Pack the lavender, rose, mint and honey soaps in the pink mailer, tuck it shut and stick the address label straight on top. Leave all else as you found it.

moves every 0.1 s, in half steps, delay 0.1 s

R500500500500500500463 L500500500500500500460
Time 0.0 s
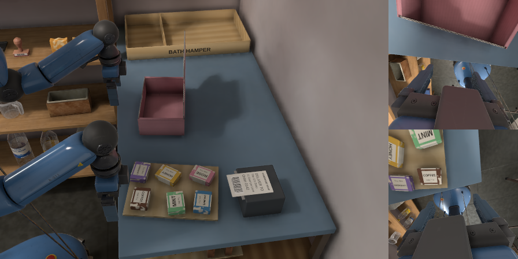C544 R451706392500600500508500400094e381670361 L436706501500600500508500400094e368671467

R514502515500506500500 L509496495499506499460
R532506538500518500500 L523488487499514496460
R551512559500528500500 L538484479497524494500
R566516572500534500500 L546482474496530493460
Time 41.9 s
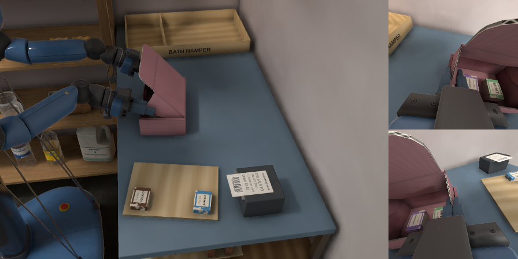C544 R471703479596529498498502400006e371672414 L470703530591542501502498400017e338672523

L443502498
L456500502
L476494527
L492486553501502501500
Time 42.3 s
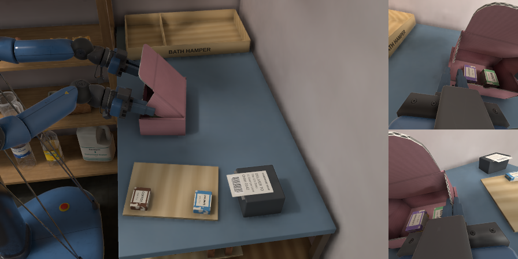C544 R471703479596529498498502400006e371672414 L459703531591542501502498400017e328670522

R501500501 L502480552514510506500
L503472538525516510500
L502458531528518512500
L502444528529520514500
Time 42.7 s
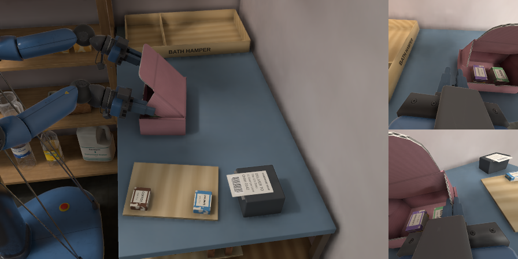C544 R471703479596529498498502400006e371672414 L459698541588547499493510401017e330670519

L502434520531522513500
L502430511529522511528
L504428502528522512500
L505432490526522511500
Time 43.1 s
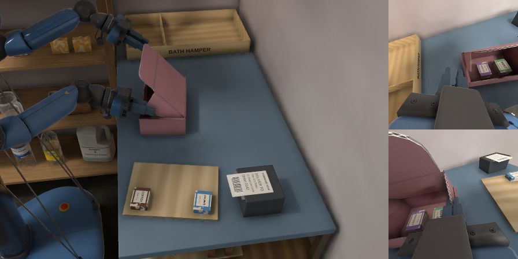C544 R471703479596529498498502400006e371672414 L460683545583555496475531408017e337672520

L506434480528522510500
L507440472528522510500
L509446465528524510500
L512454459527524508500
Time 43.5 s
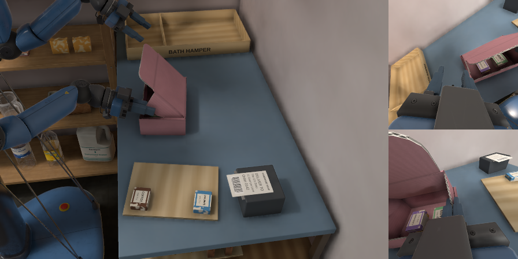C544 R471703479596529498498502400006e371672414 L461669540578563495457547422045e347672524

L515464454527524508500
L516472450526526511500
L519482447526526511500
L521492443526524511500
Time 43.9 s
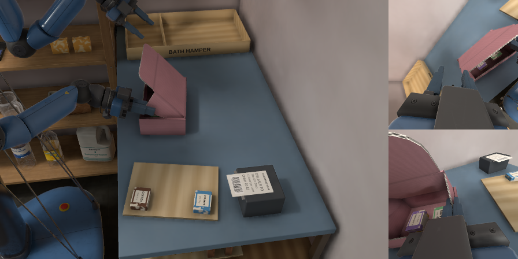C544 R471703479596529498498502400006e371672414 L464661530572569495441557444045e359671526

L521502440525524512500
L521510440524526511500
L520516439524526511500
L517520438524524514500
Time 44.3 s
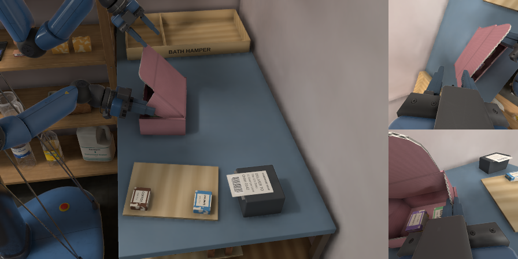C544 R471703479596529498498502400006e371672414 L469662516565576496427561468045e369670523

L512522440524524514500
L511524444522524512500
L507520458519520509500
L504514475514514506500
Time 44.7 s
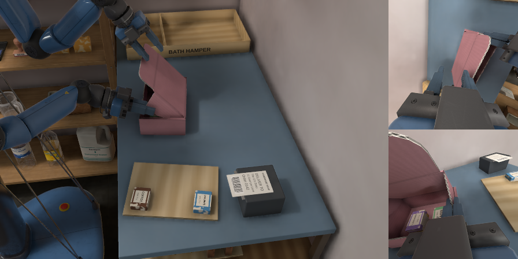C544 R471703479596529498498502400006e371672414 L471667503557582499418556493045e376668518

L502506487
L500500497501502501500
hold
L500500500
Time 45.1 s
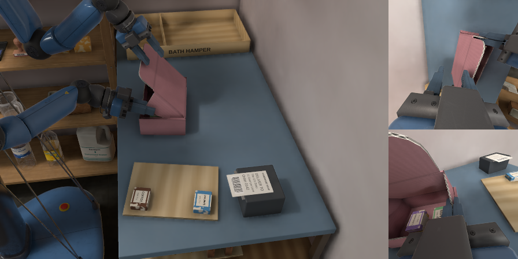C544 R471703479596529498498502400006e371672414 L472669501554584500416554500045e377667516

L499502499
L489512500
L477522499
L472530499
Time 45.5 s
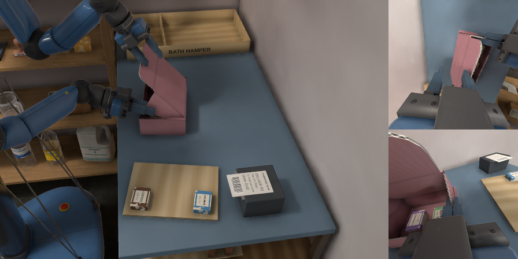C544 R471703479596529498498502400006e371672414 L470670501555584500416555499044e376667517

L472538499
L480546499
L489550500
L497546500
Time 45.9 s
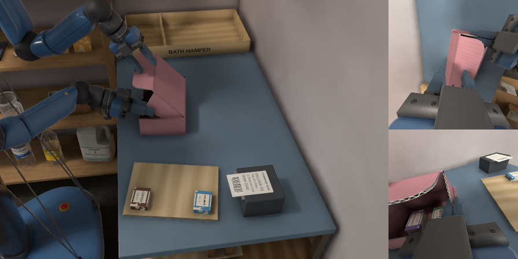C544 R471703479596529498498502400006e371672414 L466678501555583501417555499044e368670518

L503538500
L503524500
L499510499
L494494500
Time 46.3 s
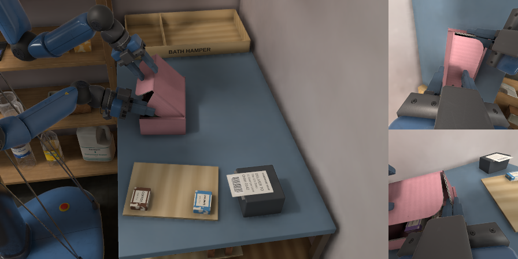C544 R471703479596529499498502400006e371672414 L466684501555583500417555499044e365670519

L492480500
L493476501
R500498500499500499511 L497480500
L500488500
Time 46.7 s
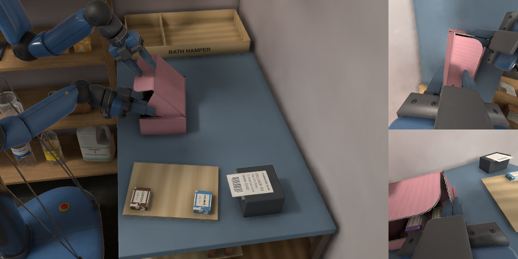C544 R471703479595530499498502400006e371672414 L465679501555584500416555499044e366670519

L500494500
hold
hold
hold
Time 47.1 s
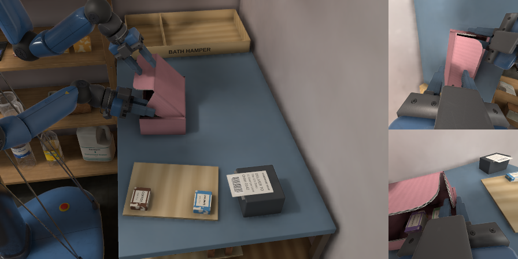C544 R471703479596529498498502400017e371672414 L465678501554584500416554499045e367670519

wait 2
R472502499
R446502501
R445502499
R458500495
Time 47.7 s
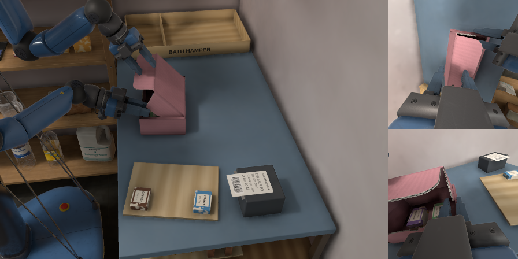C544 R465703479596529498498502400017e370672411 L465678501554584500416554499045e367670519

R477494472
R495486447501500501500
R511486438501500516500
R522484441502498528500
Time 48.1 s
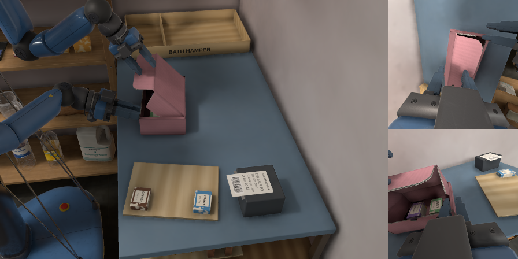C544 R459702473595530498498502400017e366671404 L465678501554584500416554499045e367670519

R537480452504498534500 L494508500
R552476463504500534500 L487518501
R567476479504500534500 L486522499
R575480493503498535540 L486524499
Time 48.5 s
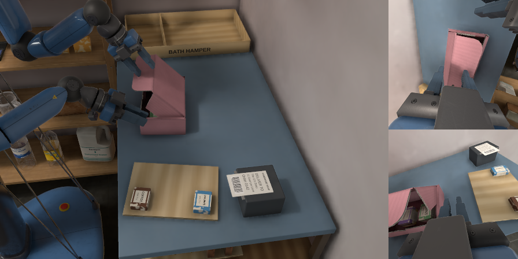C544 R467698461586552500498504400017e360670406 L464680501555584500416555499044e365670519

R578486507501496534540 L487524501
R577492519501492534540 L487524501
R575498529503490535540 L489524500500500497500
R574502536500490535540 L489522500500500494500
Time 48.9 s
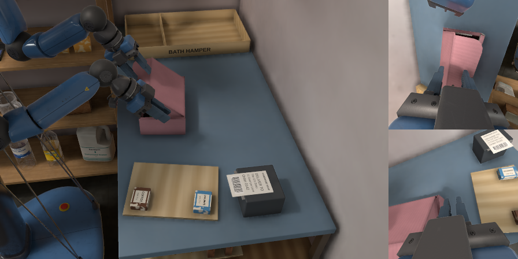C544 R484694462569572504500506400020e377672421 L461685501555584500416555499045e360671520

R572508543499492534540 L490518501500500492500
R569512551499494534540 L492516500499500490500
R561520558497498535533 L494510500499500493500
R553528563497500535500
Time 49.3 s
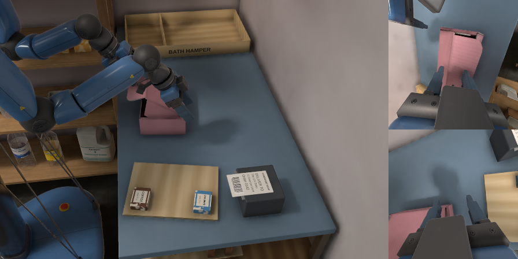C544 R501696472547588508504507400070e404666434 L458689500559580500420559499045e353672522

R536536565494502532500
R519544564492502529500
R499546558492502527500
R480546549493502528500
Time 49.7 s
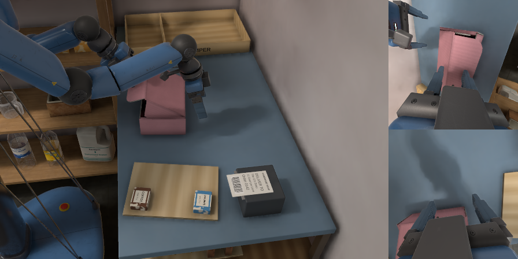C544 R510704486523597503502503400090e425652447 L458690500560580500420560499045e351672523

R469538531496502522500
R466522513500500511500
R465514500 L503508500
R466510499500500500500 L508522500
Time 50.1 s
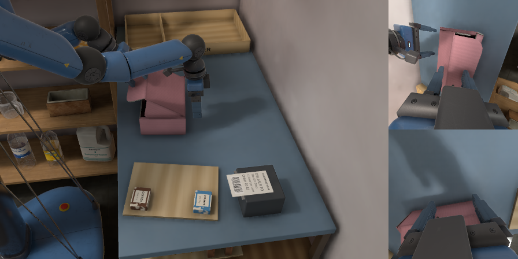C544 R504712493507600500501500400090e431644453 L458690501560580500420560499045e352672523

R477506499 L516530499
R492504500 L524530500
L533524500
L538518500
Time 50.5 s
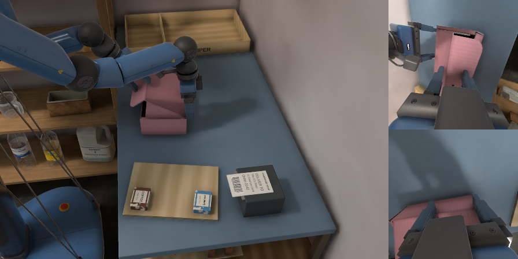C544 R500713493508600500501500400090e427648452 L461696501560580500420560499045e353672522

L530518500499500493500
L513518499499500484500
L501518499499500482500
L499516499499500482500
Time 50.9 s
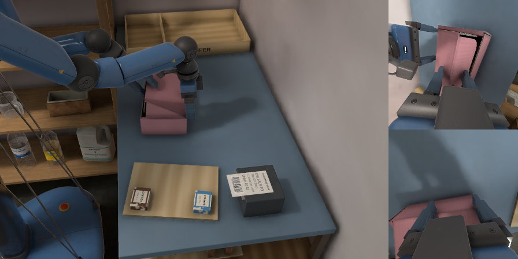C544 R500713493508600500501500400090e427648452 L466700501563577500423563499045e354672522

L500512500501500486500
R497502500 L501506499
hold
hold
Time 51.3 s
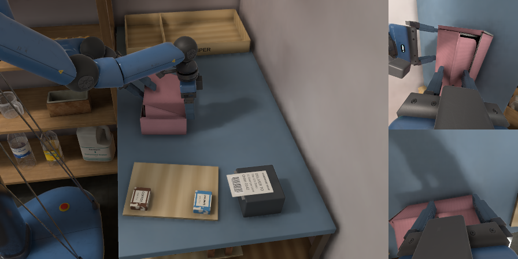C544 R500713493508600500501500400090e427648452 L465702501570572501428570499045e349672524

R509490492497496500460 L497502500499500514519
R519478482494492497460 L492504500499500528500
R524474475492482491460 L490506501499500534500
R521480473486474485460 L484514501500500535500
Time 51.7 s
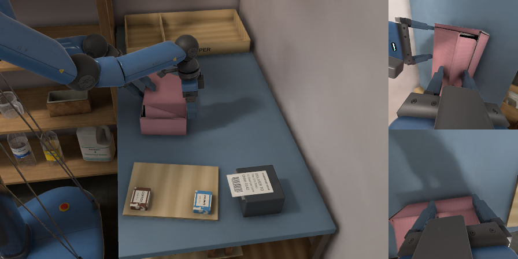C544 R501711491509600498504497400081e428648452 L464703501562578500422562499045e353672522

R523482466484472482469 L483520502500500535500
R524482459484472482500 L486526502499500531500
R525482450482474481500 L489532502499500520500
R523484446484474480500 L494536503
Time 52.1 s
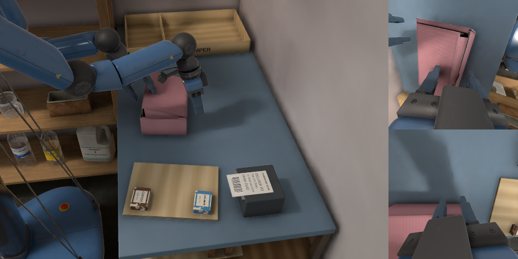C544 R507707484522597490524485404036e425651449 L461707501540592500408540499064e362671520

R521488443484474480500 L499532501
R520490439484474480500 L499524501
R520494436484474480500 L499512501
R520498436484474480500 L499500501
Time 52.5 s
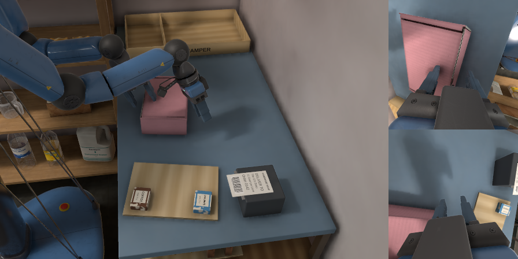C544 R511704471540591485539468413036e418658443 L460713501538593500407538499064e362671520

R517500436484472480500 L497476500
R515500434484472480500 L494450500499498501500
R514502435484474480500 L496456501498486504500
R511504435484474480500 L497478503495474510500
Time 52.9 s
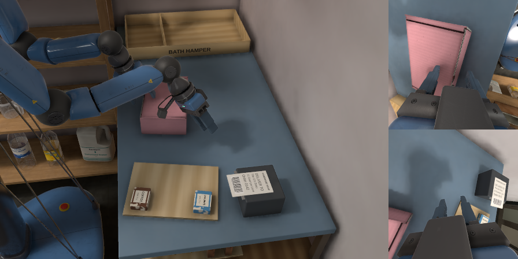C544 R515704456556581484550452428036e409664434 L460708502537593500407537498064e362671520

R511504435485472481500 L501486504494468511500
R510504437485472481500 L504484507493466510462
R508504438485472481500 L507482510493466510500
R510504440482472481500 L509480513491466508500
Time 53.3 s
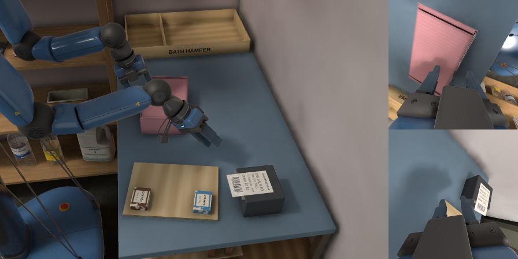C544 R518704442570570489555436446036e400668427 L460704503530595503408530475064e367670519

R510504440482474481500 L513480518493464507500
R505504441484474482500 L515484522493466507500
R504504442482472481500 L518486522491466505500
R507502442481474479500 L522488524493464504500
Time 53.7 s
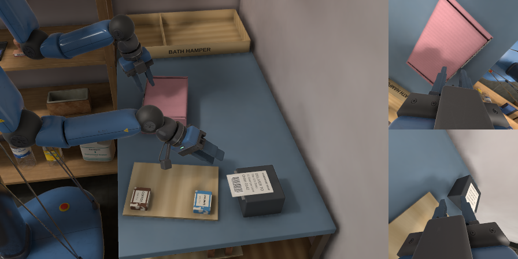C544 R520706428581559497555423467036e393670422 L462700506523597504416522450026e374668519

R505504444481476479500 L526492525494466505500
R504504445480476481500 L526494525494466505500
R503504451481476482500 L524496526494466503500
R503504459482478481500 L524500526496468501500
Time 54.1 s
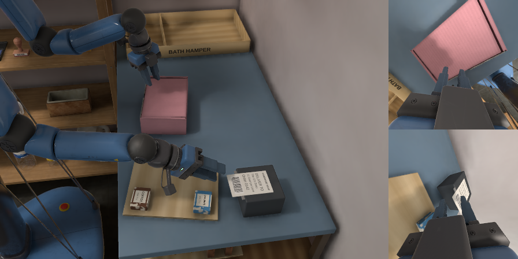C544 R521706415589546506546412489036e389671418 L468698512518598505432516428026e382665519

R501502469487484482500 L527500527494468503500
R501502477489488485500 L529502528493466501500
R502500487492492491500 L528504531493466501500
L528504531494466503500
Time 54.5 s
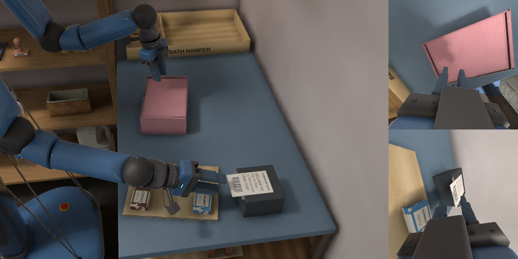C544 R521707408593535514535406504036e390671416 L474698518515599504453511412026e388662521

L527504529494466503500
L529506528493466504500
L527506529493466504500
L526504528493466504500
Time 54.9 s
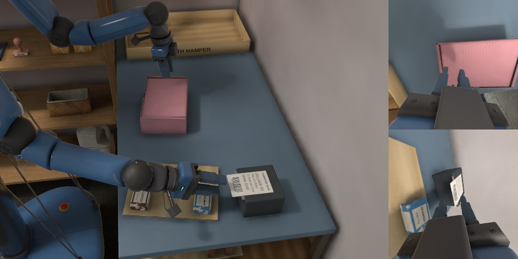C544 R521707407593534514534406506036e390671416 L480700524511599503478505403026e396658524

L520504522494472505500
L516502515496480504500
L508500509497490503500
L501500501499496501500
